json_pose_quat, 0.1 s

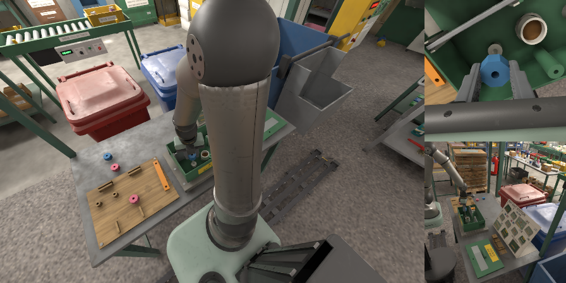R 345 -34 121, 1 -1 -100, -38 -92 1, 35. Base. Camera -7 107 722, 48 -34 -80, -58 -82 0
{"arm": {"position": [0.345, -0.034, 0.121], "rotation": [0.005, 0.981, -0.195, 0.004], "gripper": 0.035}, "base": [0.000, 0.000, 0.000]}

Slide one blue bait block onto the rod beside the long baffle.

{"arm": {"position": [0.345, -0.034, 0.107], "gripper": 0.032}}
